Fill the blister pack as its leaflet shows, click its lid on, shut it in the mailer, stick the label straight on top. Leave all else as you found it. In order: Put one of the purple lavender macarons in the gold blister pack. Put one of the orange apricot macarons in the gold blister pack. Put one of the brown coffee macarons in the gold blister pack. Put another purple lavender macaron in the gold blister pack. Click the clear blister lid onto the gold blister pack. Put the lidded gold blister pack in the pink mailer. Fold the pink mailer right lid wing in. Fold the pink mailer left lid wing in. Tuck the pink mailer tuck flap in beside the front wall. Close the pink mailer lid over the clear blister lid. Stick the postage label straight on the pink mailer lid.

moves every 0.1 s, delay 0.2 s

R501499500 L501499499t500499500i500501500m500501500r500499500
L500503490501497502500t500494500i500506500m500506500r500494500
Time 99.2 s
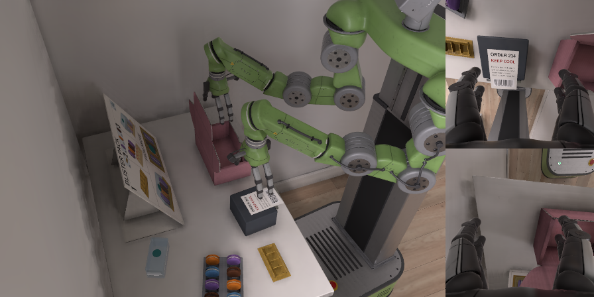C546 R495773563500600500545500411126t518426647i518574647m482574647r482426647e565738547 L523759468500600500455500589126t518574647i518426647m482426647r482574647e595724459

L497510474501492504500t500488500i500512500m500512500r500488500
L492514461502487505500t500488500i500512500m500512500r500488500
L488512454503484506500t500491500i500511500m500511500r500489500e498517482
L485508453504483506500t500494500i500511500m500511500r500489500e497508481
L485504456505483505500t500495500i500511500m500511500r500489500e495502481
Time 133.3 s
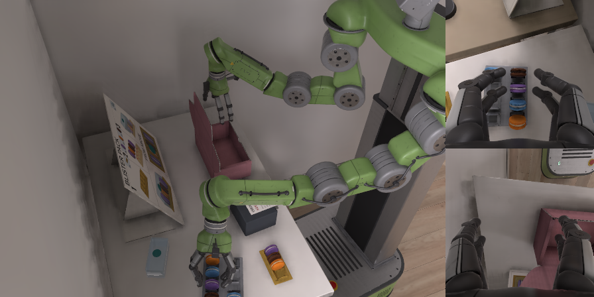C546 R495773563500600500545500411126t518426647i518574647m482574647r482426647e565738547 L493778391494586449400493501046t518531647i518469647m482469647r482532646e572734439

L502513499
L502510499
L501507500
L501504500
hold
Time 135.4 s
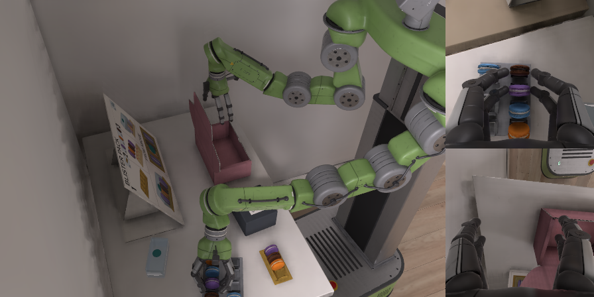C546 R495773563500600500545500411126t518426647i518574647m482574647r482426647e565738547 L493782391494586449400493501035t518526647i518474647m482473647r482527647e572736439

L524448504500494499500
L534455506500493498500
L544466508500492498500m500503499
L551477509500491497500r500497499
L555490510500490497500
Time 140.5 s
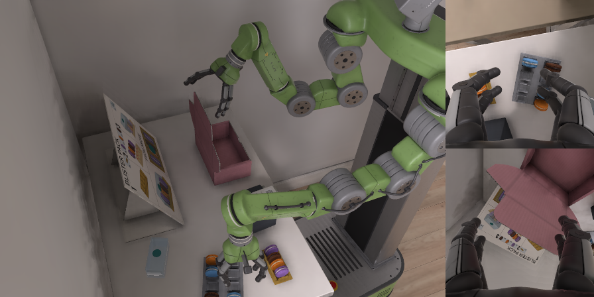C546 R486725522440579484568539439126t518426647i518574647m482574647r482426647e565740537 L513772392504599485401502484066t518541647i518459647m482459647r482541647e580729430

R493468471504489514500
R491471478504490515500e489498489
R490475485504491514500
R493485493502494510500
hold
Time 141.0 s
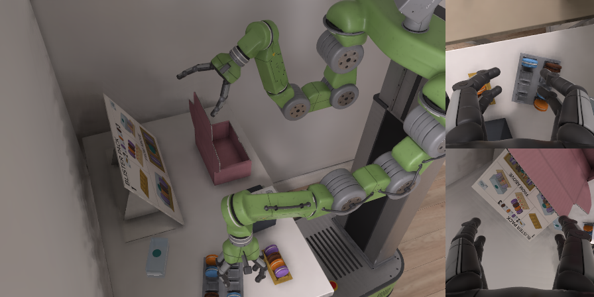C546 R481708505426564477566560455126t518426647i518574647m482574647r482426647e558737530 L513772392504599485401501484066t518541647i518459647m482459647r482541647e580729430

hold
R501499501500500500500
hold
R502499500
B501499500
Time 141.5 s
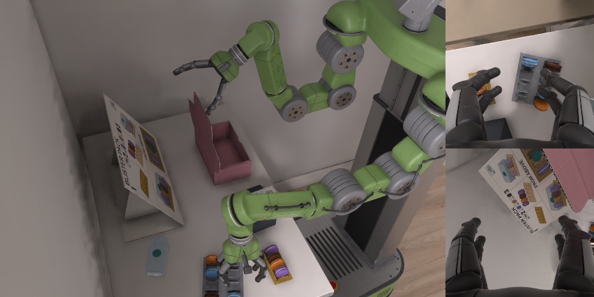C546 R479704503423558474563566459126t518426647i518574647m482574647r482426647e557738529 L513772392504599485401501484066t518541647i518459647m482459647r482541647e580730430

B507494496
B517485490
B529475482
B539467477
B544462474
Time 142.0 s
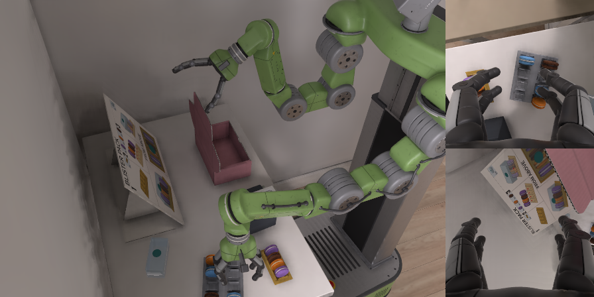C546 R477703505422557476562567459126t518426647i518574647m482574647r482426647e553738531 L509772394503599485401501485066t518541647i518459647m482459647r482541647e575730432

B544462475
B538467477
B529475482
B517486489
hold
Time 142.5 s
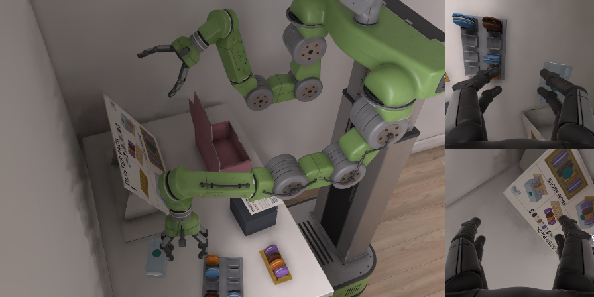C546 R448705527421558482559566453126t518426647i518574647m482574647r482426647e529738545 L471773413503599484400502493066t518541647i518459647m482459647r482541647e542729444

hold
hold
hold
hold
hold
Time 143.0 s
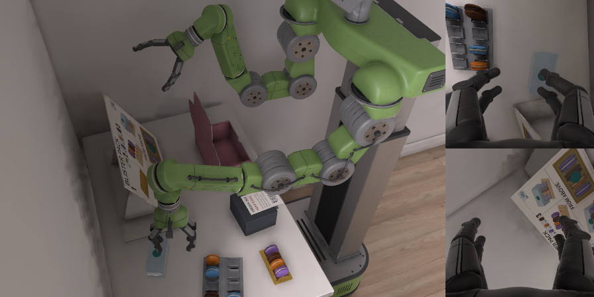C546 R446703531420558484558566452126t518426647i518574647m482574647r482426647e525738548 L466772416502599484400501495066t518541647i518459647m482459647r482541647e536730447

R500500501
hold
hold
hold
L485494498504503500500
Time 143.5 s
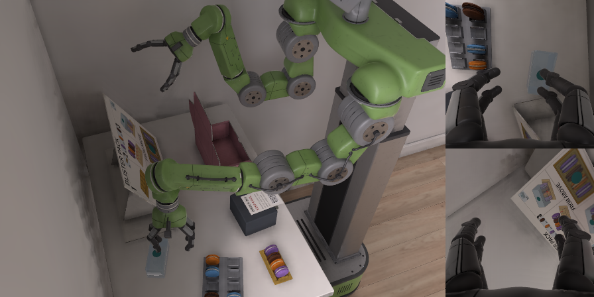C546 R444704531420558483558566452126t518426647i518574647m482574647r482426647e524738548 L465772417502599484400501495066t518541647i518459647m482459647r482541647e536730447

L470491496508505500500
L468496494511505501500
L477506494511504502500
L488506495507503503500
L496502498
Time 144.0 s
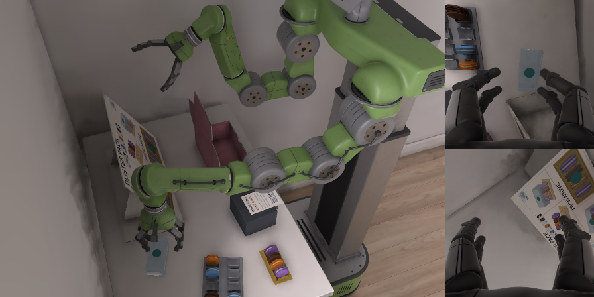C546 R444704531420558484558566452126t518426647i518574647m482574647r482426647e524738548 L456771416502600494400502501066t518541647i518459647m482459647r482541647e527722442

hold
hold
L501499500
hold
hold
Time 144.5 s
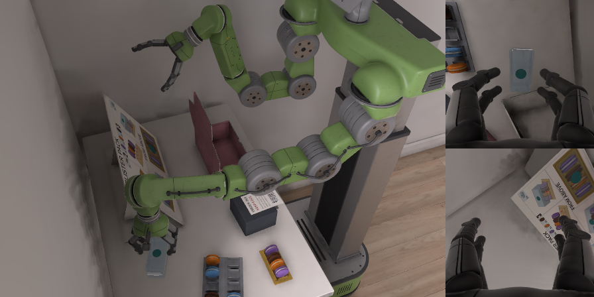C546 R445704531420558484558566452126t518426647i518574647m482574647r482426647e524738548 L452773415500600500400500503066t518541647i518459647m482459647r482541647e525721439

hold
hold
L502498501
hold
L501499501
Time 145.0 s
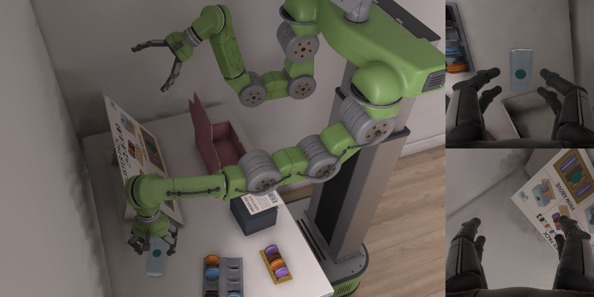C546 R445704531420558484558566452126t518426647i518574647m482574647r482426647e524738548 L452773415500600500400500503066t518541647i518459647m482459647r482541647e525721439

hold
hold
L501505502501501500500
L500512503501502500500
L500519504500502500500
L500522504500502500500
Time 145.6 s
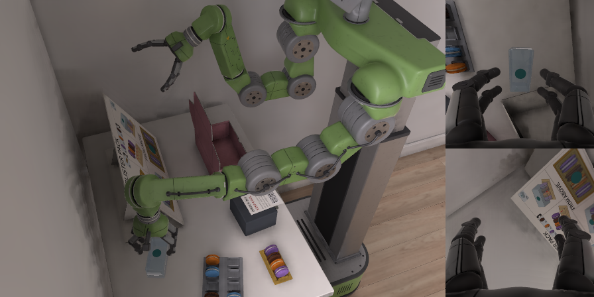C546 R445704531420558484558566452126t518426647i518574647m482574647r482426647e524738548 L452774415500600500400500504066t518541647i518459647m482459647r482541647e525721440

L500523502
L501520500
L501516500
L502512500
L501506501
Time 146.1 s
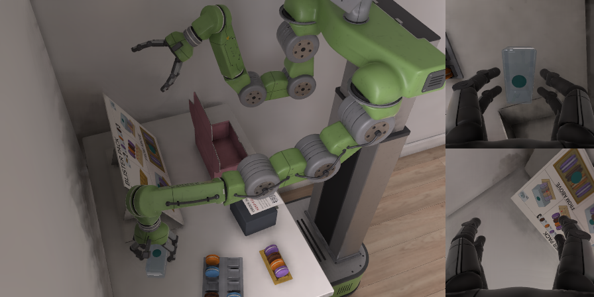C546 R444704531420558484558566452126t518426647i518574647m482574647r482426647e524738548 L451785416500600501400500506066t518541647i518459647m482459647r482541647e525726440

hold
L501499500
Lt500497500i500503500m500503500r500497500
L502499500t500492500i500508500m500508500r500492500
Lt500498500i500503500m500503500r500497500
Lt500490499i500515498m500515498r500485498
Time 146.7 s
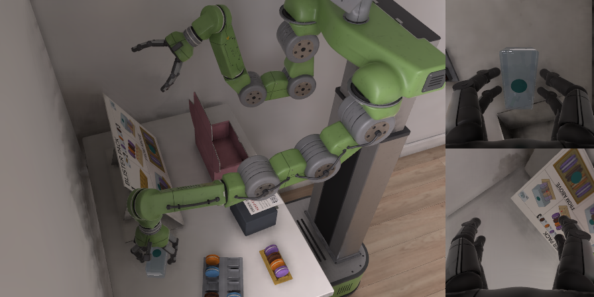C546 R445704531420558484558566452126t518426647i518574647m482574647r482426647e524738548 L451788416500600501400500506064t518540647i518460647m482460647r482540647e525728440

Lt500496500i500503500m500503500r500497500
Lt500495500i500505500m500505500r500495500
Lt500494499i500508499m500509499r500491499
Lt500486496i500522494m500522494r500478494
Lt500478493i500533489m500533489r500467489
Lt500481494i500529490m500529490r500471490
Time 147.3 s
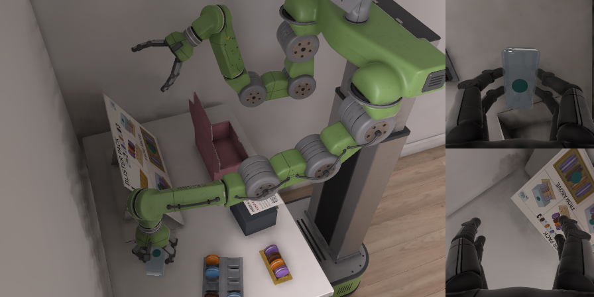C546 R445704531420558484558566452126t518426647i518574647m482574647r482426647e524738548 L451788416500600501400500506048t518532647i518468647m482468647r482532647e525728440

Lt500484496i500523493m500523493r500476493
Lt500489497i500517495m500517495r500482495
Lt500492498i500512497m500513497r500486497
L502497500t500495499i500508498m500509498r500490498
L502485500499499500500t500495499i500507498m500508498r500491498
L504471499m500508498
L509462497499497500500i500509498m500510498r500489498
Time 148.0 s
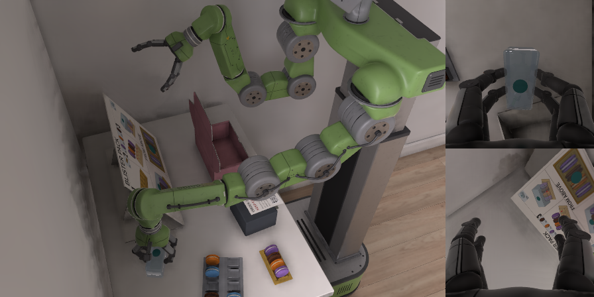C546 R445704531420558484558566452126t518426647i518574647m482574647r482426647e524738548 L452787416500600500400500506044t518531646i518471646m482471646r482530646e525728440

L515459494498495501500t500492498i500512497m500513497r500487497
L520460491498494501500t500491498i500514497m500514496r500485496
L523462488499494500500
L524464486502493498500
L522468486503493497500m500514497
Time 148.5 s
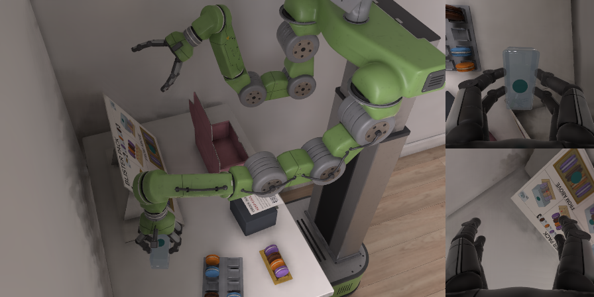C546 R445704531420558483558566452126t518426647i518574647m482574647r482426647e524738548 L458768413498600497400498499044t518531646i518470646m482470646r482530646e529724440

L515479490
L507492496501499499500
hold
hold
hold
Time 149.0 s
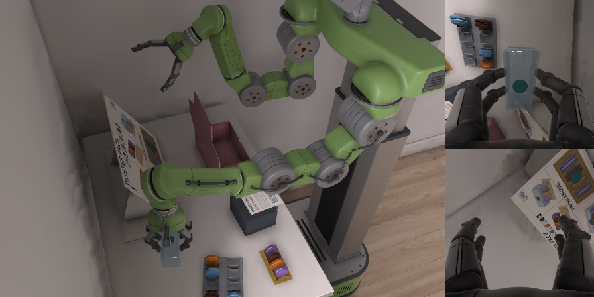C546 R445704531420558484558566452126t518426647i518574647m482574647r482426647e524738548 L465757409500600500400500492044t518531646i518471646m482471646r482530646e533717437

Lt500492498i500512497m500513497r500487497
B493499500
B480498499
B465497499
B453496499
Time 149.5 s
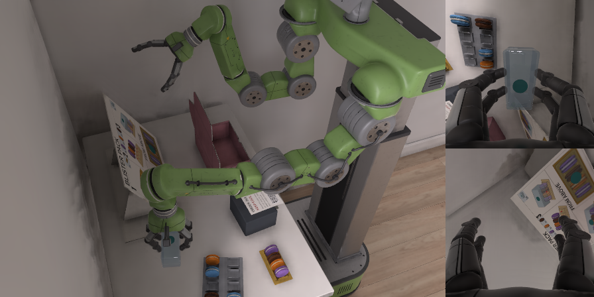C546 R445704531420558484558566452126t518426647i518574647m482574647r482426647e525738548 L465758409501600500400501492044t518531646i518471646m482470646r482530646e534717438

B444495499
B438494498
B436494498
B438494498
B443494498
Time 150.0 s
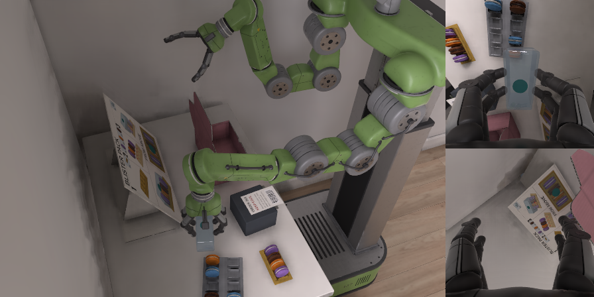C546 R471703544420558484557566452126t518426647i518574647m482574647r482426647e547738559 L490757422500600500400500492044t518531646i518471646m482470646r482530646e556717448

B452495498
B463497499
B477498500
hold
hold
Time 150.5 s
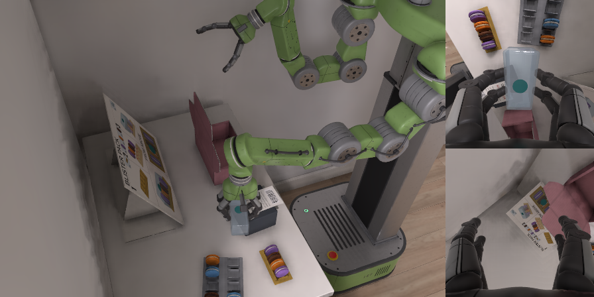C546 R494703556420558484557566451126t518426647i518574647m482574647r482426647e572738571 L513757434500600500400500493044t518531646i518471646m482470646r482530646e579717460

hold
hold
hold
hold
hold
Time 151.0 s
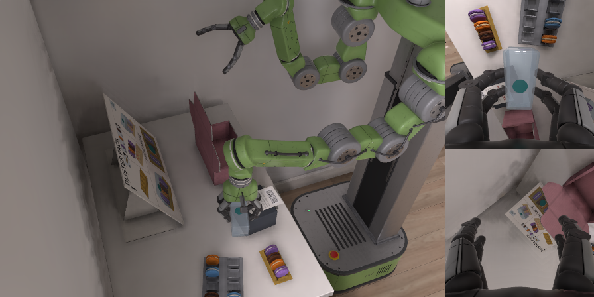C546 R493704556420558484558566452126t518426647i518574647m482574647r482426647e574738572 L512758433500600500400500493044t518531646i518471646m482470646r482530646e581717461

hold
hold
hold
Re498500500 L515499491500495500500e509498497
L530499481499490499500
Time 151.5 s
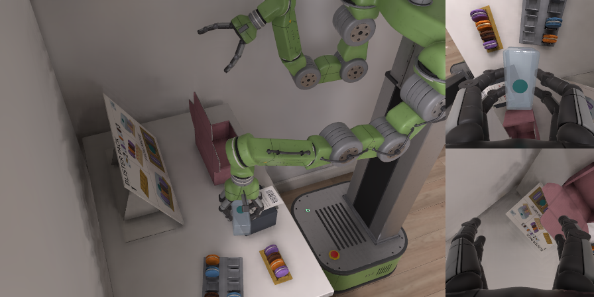C546 R494704556420558484557566452126t518426647i518574647m482574647r482426647e574738572 L513758433500600500400500493044t518531646i518471646m482470646r482530646e581717461

L541503475499488499500
L543509476500489499500
L540515478500490500500
L534520483500491500500
L525522488500492500500
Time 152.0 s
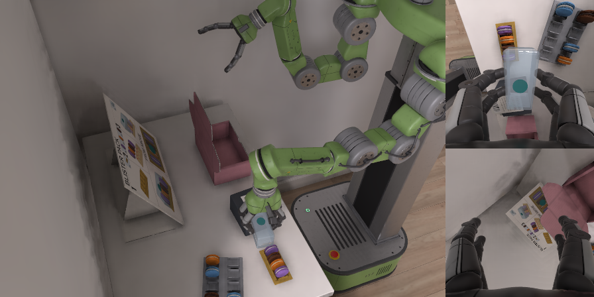C546 R494704556420558484557566452126t518426647i518574647m482574647r482426647e574738572 L529760424501600499403500477044t518531646i518471646m482470646r482530646e592720459

L516519493501493500500
L509512496
L505506499
hold
hold
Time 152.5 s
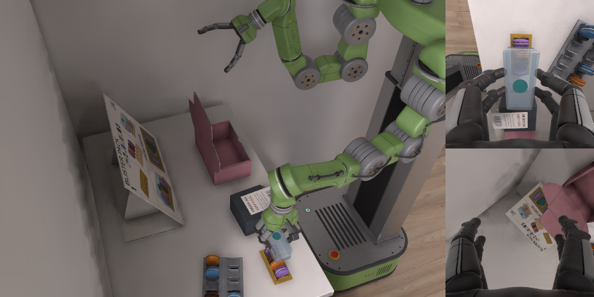C546 R494704556420558484557566452126t518426647i518574647m482574647r482426647e574738572 L538769419500600500406500466044t518531646i518471646m482470646r482530646e600729459

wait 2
L502503495
L503508490
L504515487
L504520487
L503523493
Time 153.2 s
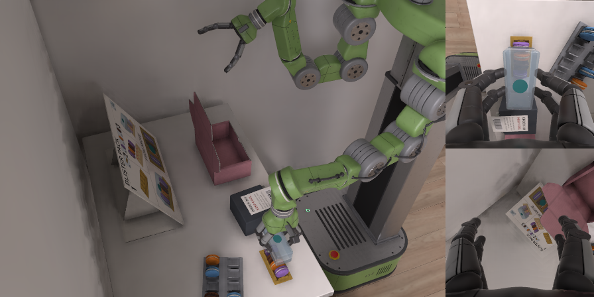C546 R494704556420558484557566452126t518426647i518574647m482574647r482426647e574738572 L539771417500600500406500466044t518531646i518471646m482470646r482530646e600730458

L502523498
L502520500
L501516501t500492499r500485497
L501512501t500490498i500515496m500516496r500482495
L501510501t500488498i500518496m500519495r500480495
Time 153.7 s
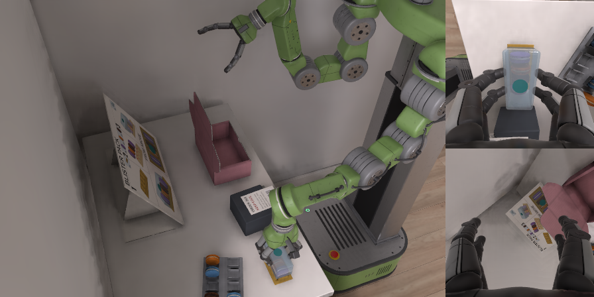C546 R494704556420558484557566452126t518426647i518574647m482574647r482426647e574738572 L540782413500600501406500466045t518531646i518470646m482470646r482531646e601737456

Lt500486497i500520495m500520495r500478494
Lt500485496i500521494m500522494r500477493
hold
hold
hold
